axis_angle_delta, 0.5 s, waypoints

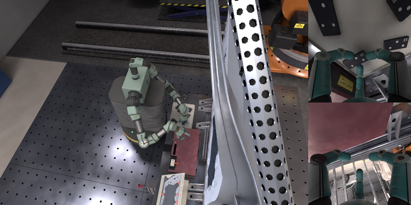R 528 -269 532, 62 7 -78, 57 64 51, 47, tips 0 -31 133, 27 16 133, -27 16 133. L 474 -33 363, 0 0 -100, 15 99 0, 32, tips 0 24 132, 21 -11 133, -21 -11 133. Base. Camera 589 -1203 2492, -19 53 -83, 97 21 -9

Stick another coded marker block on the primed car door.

right position: -0.7 10.1 -6.6; rotation: 0.20 0.93 0.31 14.4; gripper: 4.7; thumb: 0.0 0.0 0.0; index: 0.0 0.0 0.0; middle: 0.0 0.0 0.0
left position: 2.7 9.2 6.4; rotation: -0.65 -0.35 0.67 14.3; gripper: 1.8; thumb: 0.0 -0.1 -0.1; index: -0.5 0.2 -0.3; middle: 0.5 0.2 -0.3
base: 0.0 0.0 0.0
